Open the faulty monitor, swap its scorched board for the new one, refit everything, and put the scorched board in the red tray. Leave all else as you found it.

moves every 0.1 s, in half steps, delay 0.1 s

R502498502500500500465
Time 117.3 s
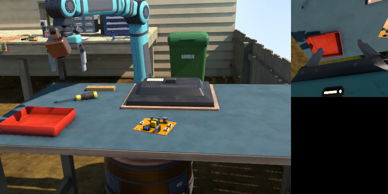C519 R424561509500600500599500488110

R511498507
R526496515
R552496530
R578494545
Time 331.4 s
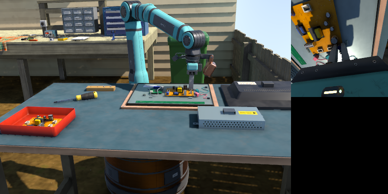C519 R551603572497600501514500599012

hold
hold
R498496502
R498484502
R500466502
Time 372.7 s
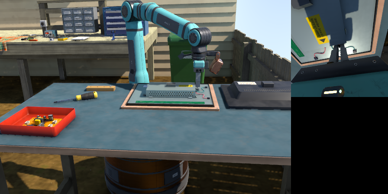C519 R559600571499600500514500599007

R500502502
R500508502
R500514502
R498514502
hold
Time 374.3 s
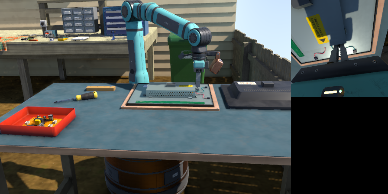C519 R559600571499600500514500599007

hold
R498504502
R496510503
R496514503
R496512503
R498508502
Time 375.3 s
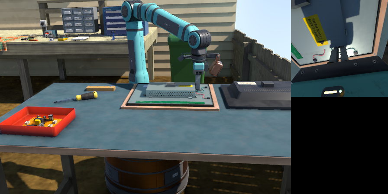C519 R559603571499600500514500599007

R500498502500500500511
hold
hold
hold
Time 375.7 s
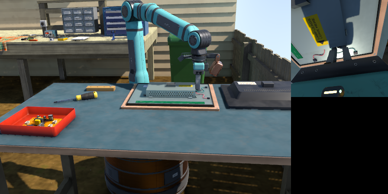C519 R559603571499600500514500599018

R498488502
R498474502
R496452503
R494428503500504500500
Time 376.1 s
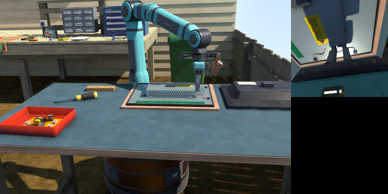C519 R559600571499600500514500599018

R475420508500520498500
R440426517500548498500
R405448524500576498500
R382474530500596500500
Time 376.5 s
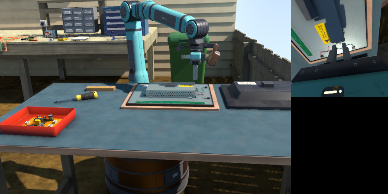C519 R552589572500600500534500594018

R372492533500604500500
R369502534500608500500
R368506536498610501500
R367508535499610501500
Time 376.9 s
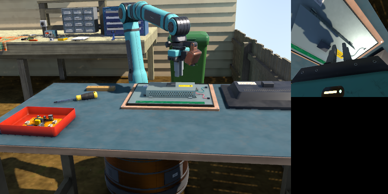C519 R531588577501600500580499560018

R366508534499610502500
R366510534501610503500
R366508535499612502500
R367508535500612502500
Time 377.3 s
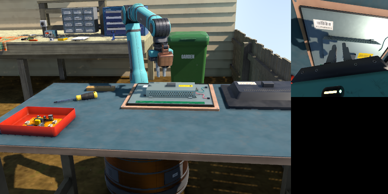C519 R510590582501600500600499504018

R366508536500612502500
R367508535500610502500
R366508535501610502500
R366508533500610504500
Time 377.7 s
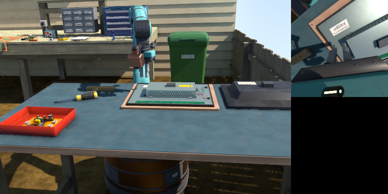C519 R489591588501600500584499446018

R365510534500610504500
R365508534501610504500
R367510534500608503500
R371508534501606503500
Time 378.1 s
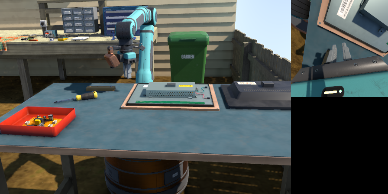C519 R468592593501600500539499408018

R385514530501594503500
R403524524501580502500
R429534518502558502500
R458538512
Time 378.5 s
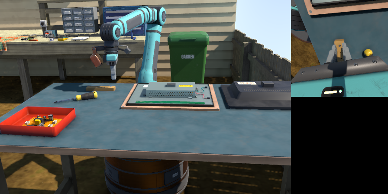C519 R452596597500600500493500400018

R478532506500516502500
R492520503
hold
hold
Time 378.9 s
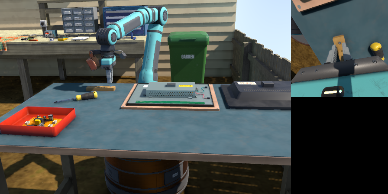C519 R450600597500600500486500401018

hold
hold
R500512500
R500524500
R500530500
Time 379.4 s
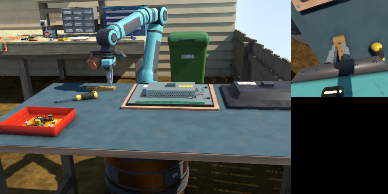C519 R450602597499600500486500401018

R500528500
R500520500
hold
hold
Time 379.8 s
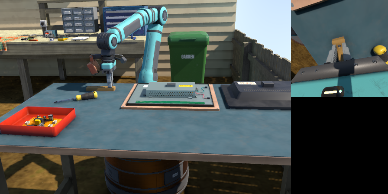C519 R450605597500600500486500401018

hold
R500500502500500500481
hold
hold
hold
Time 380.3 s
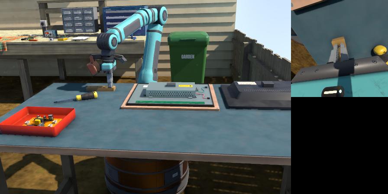C519 R450605597500600500486500401007

R500492502
R500476502
R502450498
R507422493
R529416476
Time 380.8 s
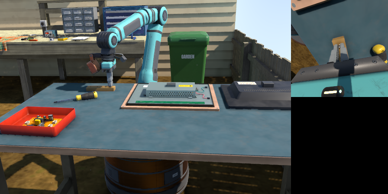C519 R450601597499600500486500401007

R559426449
R588448423
R609468403
R620482394
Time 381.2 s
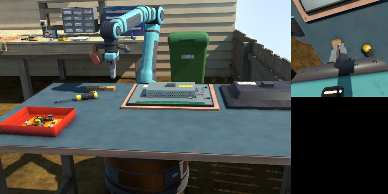C519 R459590589499600500486500401007

R628488389
R629492387
R630496389
R617508399
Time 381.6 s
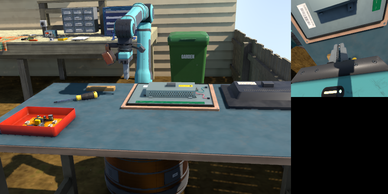C519 R478588571499600500486500401007

R589534427
R558556453
R529560478
R513550492
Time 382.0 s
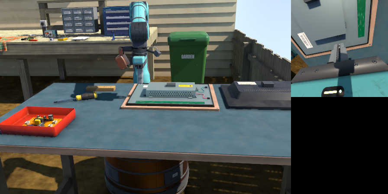C519 R492593560499600500486500401007

R504530499
hold
hold
hold
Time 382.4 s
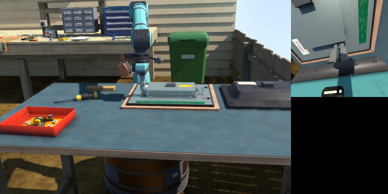C519 R493599559500600500486500401007

hold
R502506500
R504516499
R506520499
R504520501
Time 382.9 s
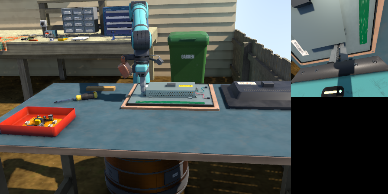C519 R493601559500600500486500401007

R502512502
hold
hold
hold
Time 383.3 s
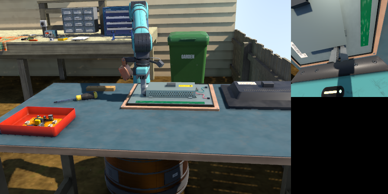C519 R494603559500600500486500401007

hold
R498498502500500500511
hold
hold
R500498502
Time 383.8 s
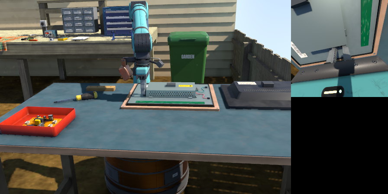C519 R493603559500600500486500401018

R500496502
R500484502
R500468502
R498446502
R492430501500498502500
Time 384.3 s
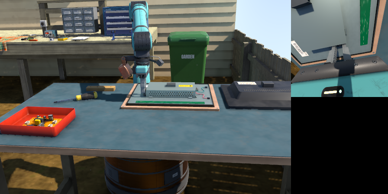C519 R494599559500600500486500401018

R459426508500492514500
R419436513502484528539
R378460520503476542500
R351484522503472550500
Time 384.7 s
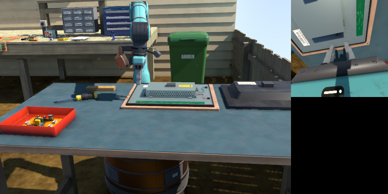C519 R484589560488599500493500400053

R337500522500468556500
R333506522498468558500
R332508522495466560500
R333510521493466560500
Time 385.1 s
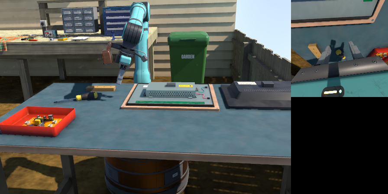C519 R458590563460592496510500400057

R339510520490468557500
R354512519490470553500
R385524515490476543500
R418538510493482531500
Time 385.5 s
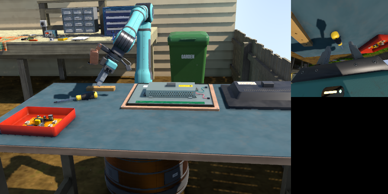C519 R434592566438577483526500403057

R453544506495490519500
R478542504
hold
hold
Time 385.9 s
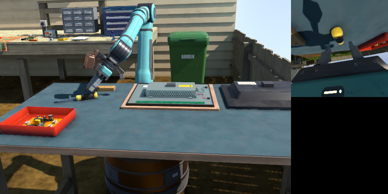C519 R428598566433571479530500405057

R499504502
hold
hold
hold
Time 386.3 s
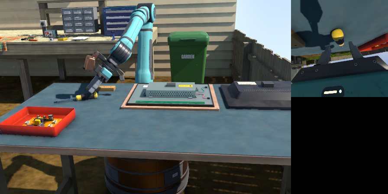C519 R428599566433571479530500405057

R503508499
R503520497500502500500
R503534497
R501540498
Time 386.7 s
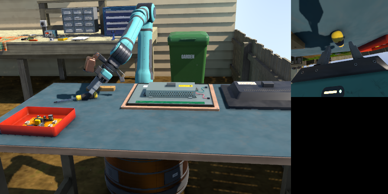C519 R429602566433571479529500404057

R500538500
R501530502
R501518502
hold
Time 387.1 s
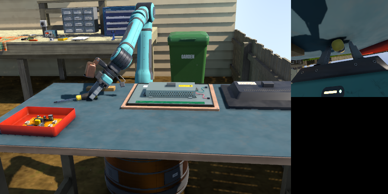C519 R429607566432571479529500404057

hold
hold
R499498502500500500460
R499498502500500500460
R499498502500500500460
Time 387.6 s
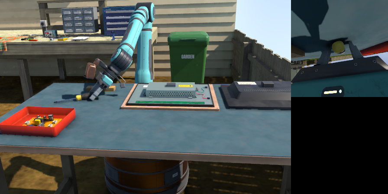C519 R429608566433571479529500404044

R502498501500500500466
R501496502
R500484508501496496500
R496468520504488489500
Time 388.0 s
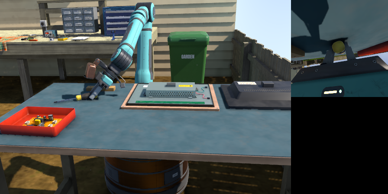C519 R429608566433571479530500405032

R491444535507476479500
R484422548512466470500
R478412554517460466500
R473410554520456463500
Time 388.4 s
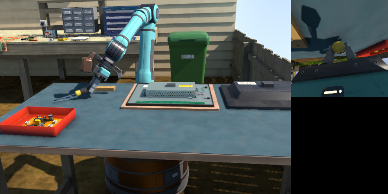C519 R426598572447581475544501410032

R465412550523452462500
R456410546527448460500
R448410540533444460500
R441414531537442461500
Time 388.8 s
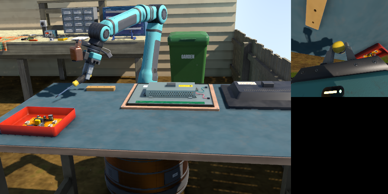C519 R420584580473594477566501425032

R437420519542442462500
R435426507545442466500
R435432496548442471500
R438440484552440474500
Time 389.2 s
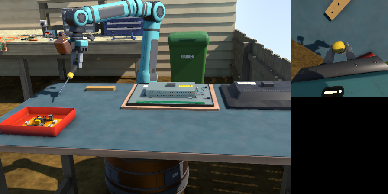C519 R410572581497600495586500450032

R443446473554440478500
R450454460556442482500
R460462449557442487500
R469472442558442492500
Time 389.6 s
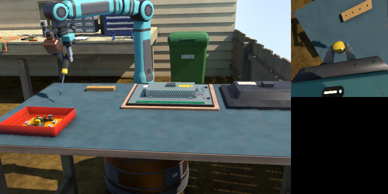C519 R401564576504597524598501480032

R481480434558444496500
R494490432556446500500
R504500436550450502500
R510510442544456506500
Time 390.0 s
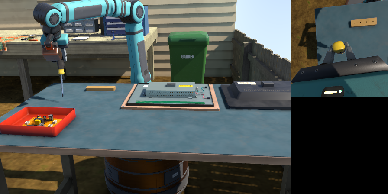C519 R399562566494585553599500511032

R513514455534466506500
R512514468523474506500
R509510479516484503500
hold
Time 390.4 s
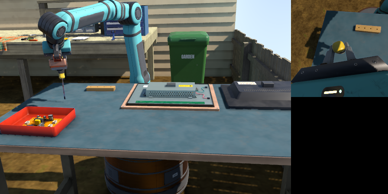C519 R400565559482575563596500527032

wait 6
R504496501
hold
hold
R501510504498498499500
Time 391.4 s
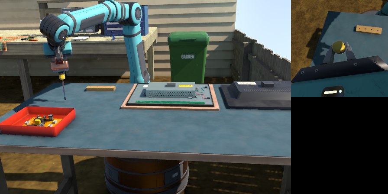C519 R401565559481574564596500529032

R498522506494498498500
R498522506485500495500
R501514504475500492500
R502508501466500489500
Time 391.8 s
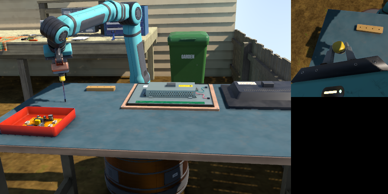C519 R400568559481577562596500529032

R505510497458500487500
R506510495455500484500
R503510497453500483500
R503510497453500484500
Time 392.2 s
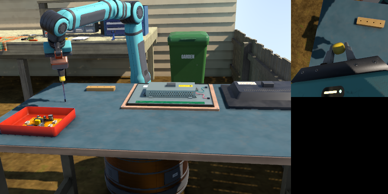C519 R400568559486589544596501529032

R503510497451500483500
R506510495451500483500
R506510495451500483500
R506510495453500484500
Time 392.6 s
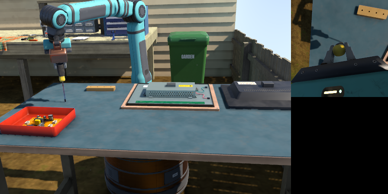C519 R400569559492597522596501529031

R504510495457500485500
R504508495462500486500
R503508497471500491500
R503508497481500494500
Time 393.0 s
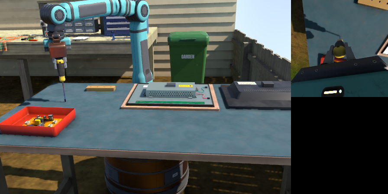C519 R401569558499600503596500529031

hold
hold
hold
hold
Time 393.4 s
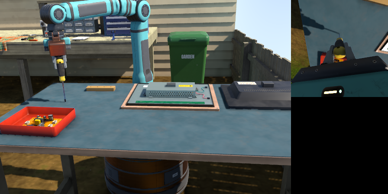C519 R401569558501600498596500529031

R502490499
R504472499
R512438502496494501500
R525408506498486501500
R560398508500466500500
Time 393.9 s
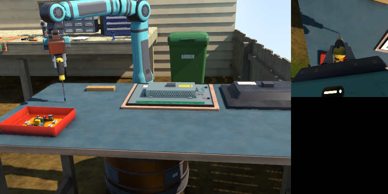C519 R401564558501600496595500530031

R596404509500446500500
R630430513502426501500
R651456514502414501500
R661480516502406501500
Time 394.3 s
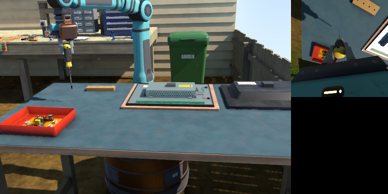C519 R416551559501600497582501557031

R666492516501404498500
R668498517501402499500
R668498517502402499500
R669498516502402499500
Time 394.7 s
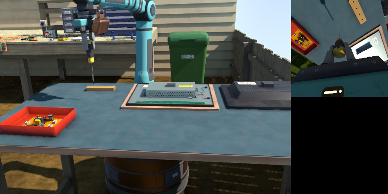C519 R442549561502600499543500590031

R667498516500402500500
R669498516500402500500
R667498516500400500500
R668498517500400500500
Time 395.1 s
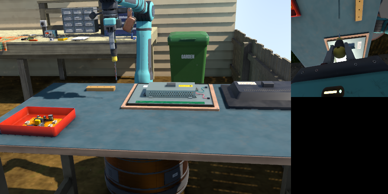C519 R468549563501600500491500600031

R668500516500402500500
R667498515500402500500
R668498514500402500500
R667498514501400498500
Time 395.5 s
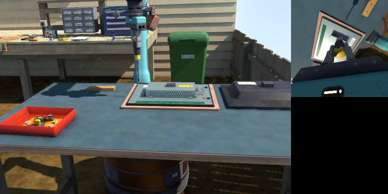C519 R494549565499600500441499581031

R669500515501400498500
R669500515500402500500
R669500514499402498500
R668498515499402498500
